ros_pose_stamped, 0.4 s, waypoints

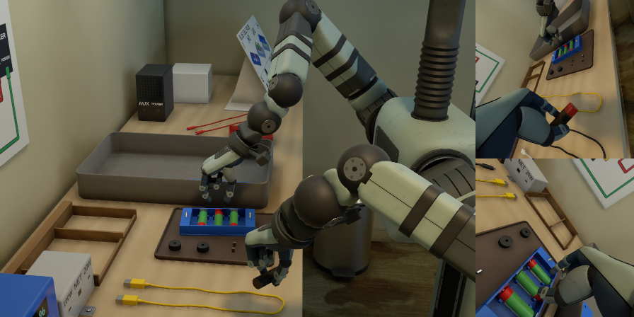R 459 -63 76, -1 0 -100, 100 -6 -1, 14, tips 12 21 105, 12 58 105, 5 36 62, -9 34 55. L 380 268 111, 0 0 -100, -64 77 0, 5, tips 13 -27 104, 13 -52 105, 5 -38 53, -8 -37 47. Base. Camera 470 987 630, -5 -91 -40, -100 5 1
right_pose: {position: {x: 0.4588, y: -0.0634, z: 0.0756}, orientation: {x: -0.730, y: -0.684, z: 0.004, w: 0.002}}
right_gripper: {position: 0.0139}
right_thumb: {thumb_x: 0.0124, thumb_y: 0.0207, thumb_z: 0.1048}
right_index: {index_x: 0.0124, index_y: 0.0583, index_z: 0.1050}
right_middle: {middle_x: 0.0055, middle_y: 0.0361, middle_z: 0.0619}
right_ring: {ring_x: -0.0086, ring_y: 0.0342, ring_z: 0.0549}
left_pose: {position: {x: 0.3803, y: 0.2676, z: 0.1109}, orientation: {x: 0.339, y: -0.941, z: 0.000, w: 0.001}}
left_gripper: {position: 0.0049}
left_thumb: {thumb_x: 0.0126, thumb_y: -0.0273, thumb_z: 0.1039}
left_index: {index_x: 0.0130, index_y: -0.0516, index_z: 0.1045}
left_middle: {middle_x: 0.0054, middle_y: -0.0379, middle_z: 0.0526}
left_ring: {ring_x: -0.0084, ring_y: -0.0366, ring_z: 0.0466}
base: {forward: 0.0000, left: 0.0000, turn_left: 0.000}

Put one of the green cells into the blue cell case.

right_pose: {position: {x: 0.4588, y: -0.0634, z: 0.0757}, orientation: {x: -0.730, y: -0.684, z: 0.004, w: 0.002}}
right_gripper: {position: 0.0714}
right_thumb: {thumb_x: 0.0123, thumb_y: -0.0086, thumb_z: 0.1034}
right_index: {index_x: 0.0175, index_y: 0.0872, index_z: 0.1046}
right_middle: {middle_x: 0.0035, middle_y: 0.0777, middle_z: 0.1043}
right_ring: {ring_x: -0.0087, ring_y: 0.0342, ring_z: 0.0550}
left_pose: {position: {x: 0.3803, y: 0.2675, z: 0.1111}, orientation: {x: 0.339, y: -0.941, z: 0.000, w: 0.001}}
left_gripper: {position: 0.0000}
left_thumb: {thumb_x: 0.0141, thumb_y: -0.0432, thumb_z: 0.0980}
left_index: {index_x: 0.0152, index_y: -0.0379, index_z: 0.0994}
left_middle: {middle_x: 0.0054, middle_y: -0.0379, middle_z: 0.0525}
left_ring: {ring_x: -0.0084, ring_y: -0.0366, ring_z: 0.0467}
